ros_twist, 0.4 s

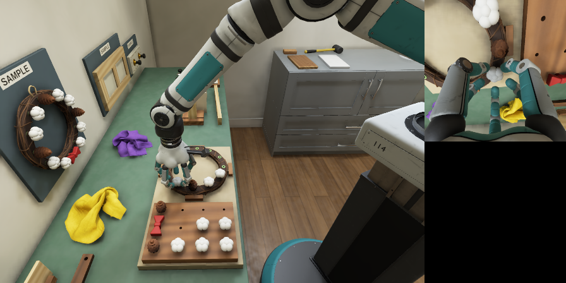R 567 -362 91, 1 0 -100, 100 10 1, 44, tips 0 -30 146, 28 -9 147, 18 24 146, -18 24 147, -29 -9 146. Base. Camera 657 154 649, -31 -72 -62, -92 40 -1

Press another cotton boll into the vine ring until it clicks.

twist: {linear: {x: -0.012, y: 0.114, z: 0.147}, angular: {x: 0.00, y: 0.00, z: 0.00}}
gripper: {position: 0.032}
thumb: {thumb_x: 0.000, thumb_y: 0.015, thumb_z: -0.006}
index: {index_x: -0.022, index_y: 0.008, index_z: -0.008}
middle: {middle_x: -0.012, middle_y: -0.017, middle_z: -0.008}
ring: {ring_x: 0.017, ring_y: -0.021, ring_z: -0.008}
little: {little_x: 0.023, little_y: 0.008, little_z: -0.008}
cmd_vel: {linear: {x: 0.000, y: 0.000}, angular: {z: 0.000}}
